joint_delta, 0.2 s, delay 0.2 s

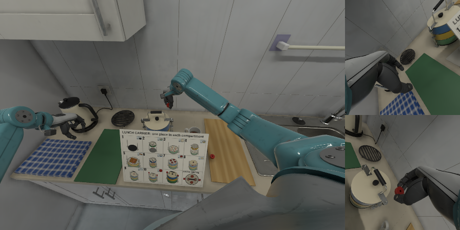R joints 48 32 -37 92 31 -81 34, 574 -245 288, 0 1 -100, 100 -4 0, 21, tips 16 27 125, 24 64 125, 7 64 125. L joints 53 24 -33 68 52 -69 -17, 609 208 262, 0 0 -100, -82 57 0, 30, tips 15 -16 124, 15 -78 125, 6 -44 74. Torso joints 475. Base. Head -26 45. Camera 98 -36 722, 64 -31 -70, -44 -90 0

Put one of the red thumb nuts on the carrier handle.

R581341442343421515530485t500506499i499498500m500497499 L500500500500501500500501t500500500i500500500m500500500 B500500500 E500500
